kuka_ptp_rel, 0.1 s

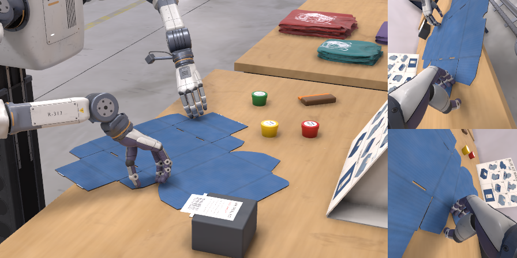R joints 38 59 -62 118 41 -51 1, 489 -216 819, 22 -22 -95, 60 80 -5, 41, tips 15 19 124, 21 75 126, 4 75 125, -12 76 122, -27 78 109. L joints 44 75 -76 127 51 -37 -11, 410 241 818, 24 16 -96, -40 91 5, 41, tips 15 -19 124, 21 -75 126, 4 -75 126, -12 -76 122, -28 -78 109. Torso joints 693. Base. Camera 1137 -1439 1571, -36 84 -41, 92 39 0

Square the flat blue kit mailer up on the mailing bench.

R: PTP_REL {A1 -0.70, A2 2.41, A3 -0.58, A4 1.66, A5 1.69, A6 2.24, A7 -2.98}
R: GRIP(41.8)
L: PTP_REL {A1 0.13, A2 -1.24, A3 0.67, A4 -0.91, A5 -0.97, A6 -1.29, A7 2.12}
L: GRIP(46.0)
